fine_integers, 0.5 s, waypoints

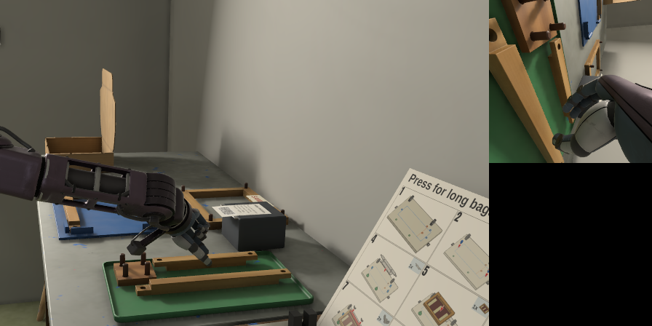R 533 -481 65, 63 -20 -75, 29 96 -1, 29, tips 13 18 104, 19 60 105, 5 60 105, -8 34 55, -18 33 50. Base. Camera -7 -1376 474, 56 80 -22, 83 -56 5
53292,-48066,6546,3495,24035,-1427,2920,1275,1831,10401,1937,5978,10464,547,6044,10507,-832,3364,5549,-1758,3306,4978,0,0,0

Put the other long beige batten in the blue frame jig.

55337,-48551,1872,3417,24001,-1284,2916,1264,1842,10400,1934,5927,10462,545,6050,10503,-837,3356,5551,-1731,3309,4982,6,-6,-1
